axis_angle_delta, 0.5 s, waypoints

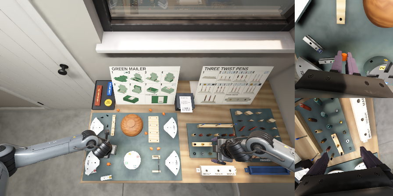R 220 -359 1029, 0 0 -100, -99 17 0, 94. L 226 219 908, -1 0 -100, -14 -99 0, 16. Base. Head 0 69. Camera 216 0 1812, 36 0 -93, 0 -100 0

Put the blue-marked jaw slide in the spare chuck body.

right position: 0.0 0.0 0.0
left position: 0.1 0.1 -2.8; rotation: 0.01 -1.00 -0.03 0.2; gripper: 3.1
base: 0.0 0.0 0.0
